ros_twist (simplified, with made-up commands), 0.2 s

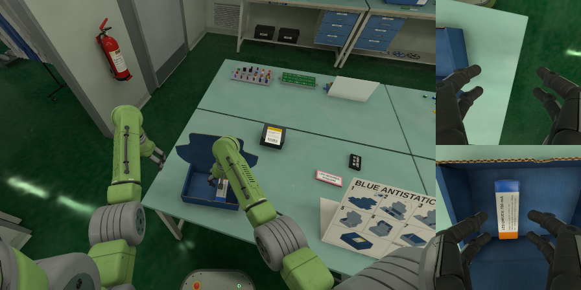R 492 -20 910, 1 3 -100, 16 99 3, 56, tips 18 -36 147, 18 36 147, -18 36 147, -18 -36 147. L 530 281 1008, 0 0 -100, 16 99 0, 80, tips 18 48 146, 18 -48 147, -18 -48 146, -18 48 146. Base. Head 0 52. Camera 109 1 1664, 62 0 -79, 0 -100 0

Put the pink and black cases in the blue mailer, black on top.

right_twist: {linear: {x: 0.001, y: 0.001, z: 0.005}, angular: {x: 0.00, y: 0.00, z: 0.00}}
right_gripper: {position: 0.058}
right_thumb: {thumb_x: 0.000, thumb_y: -0.008, thumb_z: 0.000}
right_index: {index_x: 0.000, index_y: 0.012, index_z: 0.000}
right_middle: {middle_x: 0.000, middle_y: 0.008, middle_z: 0.000}
right_ring: {ring_x: 0.000, ring_y: -0.007, ring_z: 0.000}
left_twist: {linear: {x: -0.004, y: -0.002, z: -0.003}, angular: {x: 0.00, y: 0.01, z: -0.04}}
left_gripper: {position: 0.080}
left_thumb: {thumb_x: 0.000, thumb_y: 0.000, thumb_z: 0.000}
left_index: {index_x: 0.000, index_y: 0.000, index_z: 0.000}
left_middle: {middle_x: 0.000, middle_y: 0.000, middle_z: 0.000}
left_ring: {ring_x: 0.000, ring_y: 0.000, ring_z: 0.000}
cmd_vel: {linear: {x: 0.000, y: 0.000}, angular: {z: 0.00}}
head: {pan: 0.00, tilt: 0.00}
